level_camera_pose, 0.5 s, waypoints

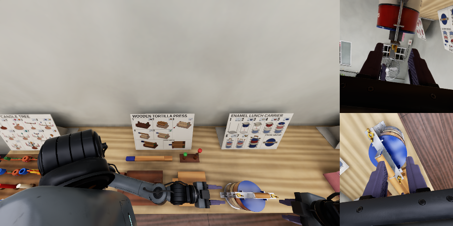R 425 539 -45, 0 100 0, -32 0 -95, 34. L 234 657 1, 97 25 -2, 2 -1 100, 45. Base. Head 60 54. Camera 867, 0 81 59, 100 0 0
R606635239500600500468500405034 L559664250597525498502499600045 B500500500 E500500

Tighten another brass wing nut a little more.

done
